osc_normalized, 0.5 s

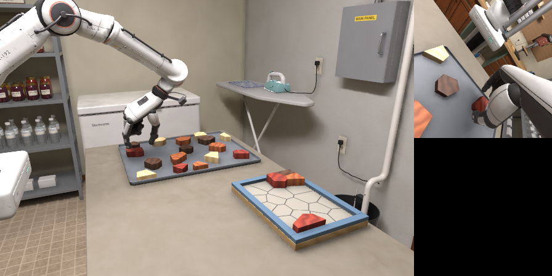R 546 249 910, -3 27 -96, -99 -12 0, 41, tips 21 23 177, 21 110 178, 9 62 105, -14 57 94, -30 55 85. Base. Camera 382 -844 1283, 35 88 -32, 93 -38 -2

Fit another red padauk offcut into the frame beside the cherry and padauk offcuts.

[-0.107, 0.213, -0.064, 0.084, -0.001, -0.165, 0.40, 0.000, 0.000, 0.000, 0.000, 0.000, 0.000, 0.000, 0.000, 0.000, 0.000, 0.000, 0.000, 0.000, 0.000, 0.000, 0.000, 0.000, 0.000]
